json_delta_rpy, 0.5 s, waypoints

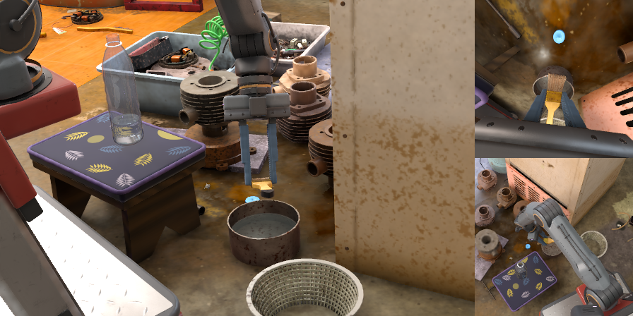R 672 33 125, -31 -38 -87, 83 -56 -5, 38. Camera -166 -1045 898, 52 71 -47, 78 -62 -8

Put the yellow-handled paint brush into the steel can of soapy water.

{"arm": {"position": {"x": -27.3, "y": -37.6, "z": -5.5}, "rotation": {"roll": -6.5, "pitch": 1.0, "yaw": -14.1}, "grip": 0.22}}
